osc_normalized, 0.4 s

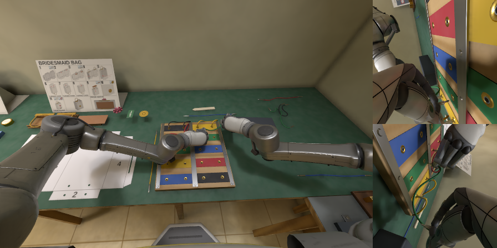R 612 -242 101, 84 -24 -48, 27 96 0, 0, tips 18 44 123, 20 59 124, 7 49 67, -11 47 60. L 573 -87 58, 86 -16 -48, 18 98 0, 0, tips 18 -43 122, 19 -59 123, 7 -48 70, -11 -45 62. Base. Head -2 49. Camera 133 -5 628, 66 -3 -75, -4 -100 0

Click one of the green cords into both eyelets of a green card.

[0.000, 0.000, 0.000, 0.000, 0.000, 0.000, 1.00, 0.000, 0.000, 0.000, 0.000, 0.000, 0.000, 0.000, 0.000, 0.000, 0.000, 0.000, 0.000, -0.001, 0.003, -0.001, 0.000, 0.000, 0.000, 1.00, 0.006, -0.003, 0.000, 0.002, -0.006, 0.006, 0.000, 0.000, 0.000, 0.000, 0.000, 0.000, 0.000, 0.000, 0.000, 0.000, 0.000]
